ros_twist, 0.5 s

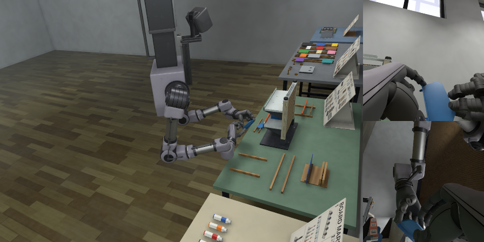R 400 -10 191, 87 49 -2, -41 76 51, 20, tips 15 29 124, 22 65 125, 5 64 125, -11 40 66, -27 38 60. L 450 21 192, 16 -92 -35, -66 16 -73, 50, tips 14 -3 125, 25 -92 126, 5 -45 63, -12 -42 56, -28 -40 51. Base. Camera 104 -1474 1095, -4 87 -49, 99 -1 -10

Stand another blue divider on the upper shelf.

right_twist: {linear: {x: 0.022, y: 0.011, z: 0.000}, angular: {x: 0.00, y: 0.00, z: 0.00}}
right_gripper: {position: 0.020}
right_thumb: {thumb_x: 0.000, thumb_y: 0.000, thumb_z: 0.000}
right_index: {index_x: 0.000, index_y: 0.000, index_z: 0.000}
right_middle: {middle_x: 0.000, middle_y: 0.000, middle_z: 0.000}
right_ring: {ring_x: 0.000, ring_y: 0.000, ring_z: 0.000}
right_little: {little_x: 0.000, little_y: 0.000, little_z: 0.000}
left_twist: {linear: {x: 0.000, y: 0.000, z: 0.000}, angular: {x: 0.00, y: 0.00, z: 0.00}}
left_gripper: {position: 0.035}
left_thumb: {thumb_x: 0.000, thumb_y: 0.000, thumb_z: 0.000}
left_index: {index_x: 0.000, index_y: 0.000, index_z: 0.000}
left_middle: {middle_x: 0.000, middle_y: 0.000, middle_z: 0.000}
left_ring: {ring_x: 0.000, ring_y: 0.000, ring_z: 0.000}
left_little: {little_x: 0.000, little_y: 0.000, little_z: 0.000}
cmd_vel: {linear: {x: 0.000, y: 0.000}, angular: {z: 0.000}}
